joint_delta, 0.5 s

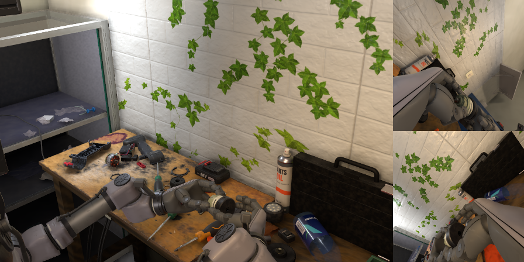R joints 15 -6 105 61 -72 41, 550 -14 891, -13 99 -8, 98 12 -16, 67, tips 15 6 124, 24 88 125, 5 88 125, -11 40 66, -27 38 59. L joints 3 -3 106 86 -43 10, 541 36 883, 16 -97 15, -97 -19 -18, 25, tips 15 -28 124, 22 -66 125, 5 -69 125, -12 -43 55, -28 -40 50. Torso joints 328. Base. Camera 94 -674 1462, 45 78 -43, 86 -51 -3

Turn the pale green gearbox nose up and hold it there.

R500501500501500500501t500500500i500500500m500500500r500501500l500500500 L500499500500500500485t504476492i499514496m500516493r500500500l500501501 B504482493
